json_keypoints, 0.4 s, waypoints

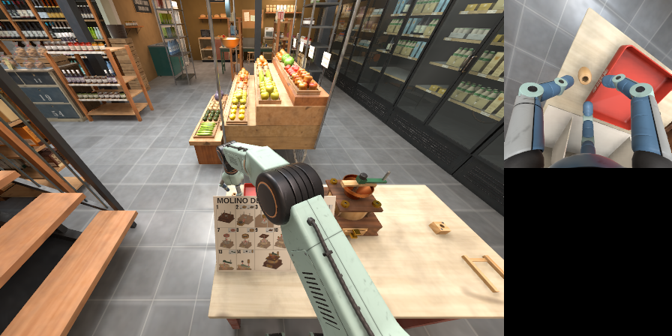R 602 293 101, 15 -1 -99, 0 -100 1, 49, tips 0 -33 146, 28 16 147, -28 16 147. Base. Head 0 41. Camera 60 211 717, 75 0 -66, 0 -100 0
{"arm": {"points": [584.2, 293.9, 219.9, 602.5, 327.7, 101.0, 602.2, 258.3, 101.5], "thumb": [0.0, -32.8, 146.4], "index": [28.2, 16.3, 146.7], "middle": [-28.2, 16.3, 146.6]}, "base": [0.0, 0.0, 0.000], "head": [-0.001, 0.722]}

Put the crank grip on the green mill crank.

{"arm": {"points": [584.7, 299.8, 208.8, 603.5, 334.4, 90.3, 603.4, 264.9, 90.4], "thumb": [0.0, -32.9, 146.4], "index": [28.5, 16.6, 146.8], "middle": [-28.2, 16.9, 146.5]}, "base": [-0.1, 0.0, 0.000]}
